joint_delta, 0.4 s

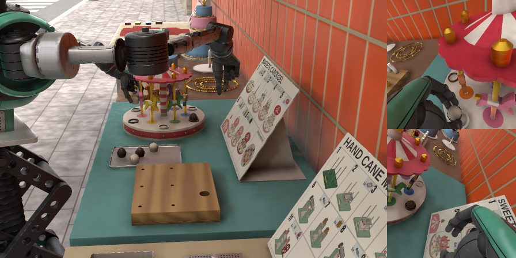R joints 100 46 -94 75 102 -53 -15, 637 -202 164, 0 0 -100, 76 65 0, 31, tips 15 24 125, 24 70 126, 6 70 126, -10 40 66, -22 39 59. L joints 99 63 -113 115 46 -42 90, 524 180 51, 5 -34 -94, -99 -16 1, 23, tips 15 -27 124, 24 -64 126, 6 -66 125, -10 -41 61, -21 -40 55. Torso joints 261. Base. Camera -222 -1306 573, 52 77 -37, 83 -56 -1

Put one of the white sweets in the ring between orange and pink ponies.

Rt500500500i500501500m501500500r500500500l500499499 L493487480499462508539485t501495499i499503499m500501500r500500500l500500500 B500500500
